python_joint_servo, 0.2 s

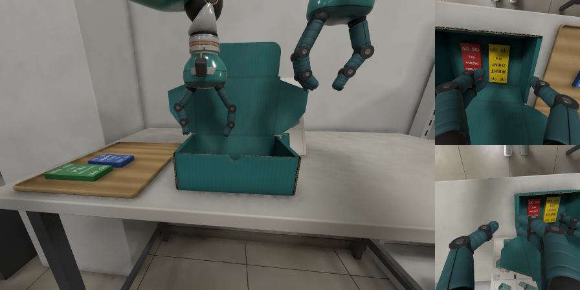R joints 113 60 -71 93 104 -98 -29, 512 -151 215, 0 1 -100, 1 100 1, 30, tips 0 -24 146, 12 23 146, -12 23 147. L joints 116 44 -88 80 104 -82 -29, 553 66 118, 1 0 -100, -3 100 0, 75, tips 0 47 146, 12 -45 147, -12 -45 147. Torso joints 432. Base. Head 5 18. Camera 196 8 193, 95 9 -30, 9 -100 0
right.servo_j([1.974, 1.045, -1.231, 1.622, 1.812, -1.708, -0.513])
right.gripper.move(0.030)
right.move_thumb(0.000, -0.024, 0.146)
right.move_index(0.012, 0.023, 0.146)
right.move_middle(-0.012, 0.023, 0.147)
left.servo_j([2.026, 0.764, -1.540, 1.399, 1.807, -1.425, -0.504])
left.gripper.move(0.075)
left.move_thumb(0.000, 0.047, 0.146)
left.move_index(0.012, -0.045, 0.147)
left.move_middle(-0.012, -0.045, 0.147)
torso.move(0.432)
base.move(0.000, 0.000, 0.000)
head.move(0.091, 0.308)

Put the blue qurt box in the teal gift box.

right.servo_j([1.976, 1.046, -1.230, 1.624, 1.813, -1.709, -0.512])
right.move_thumb(0.000, -0.024, 0.145)
right.move_middle(-0.012, 0.024, 0.147)
left.servo_j([2.017, 0.926, -1.540, 1.509, 1.807, -1.441, -0.495])
left.gripper.move(0.114)
left.move_thumb(0.000, 0.067, 0.146)
left.move_index(0.012, -0.068, 0.146)
left.move_middle(-0.012, -0.068, 0.146)
